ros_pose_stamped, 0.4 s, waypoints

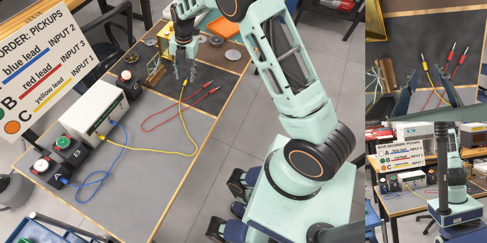R 513 -269 58, 0 0 -100, -98 -19 0, 48. Base. Camera 171 332 745, 29 -47 -83, -87 -48 -3
pose: {position: {x: 0.5128, y: -0.2691, z: 0.0581}, orientation: {x: 0.770, y: -0.638, z: 0.000, w: 0.003}}
gripper: {position: 0.0479}
base: {forward: 0.0000, left: 0.0000, turn_left: 0.000}

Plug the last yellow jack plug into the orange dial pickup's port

pose: {position: {x: 0.5153, y: -0.2700, z: 0.0257}, orientation: {x: 0.775, y: -0.632, z: -0.001, w: 0.006}}
gripper: {position: 0.0287}
